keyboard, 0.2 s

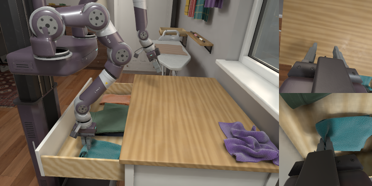R -228 635 725, 2 100 0, 100 -2 -6, 10. L 128 366 1119, 46 88 5, -7 9 -99, 56. Base. Camera 680, 1 43 90, 100 -3 0

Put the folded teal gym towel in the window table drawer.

R> a5 f4 x4
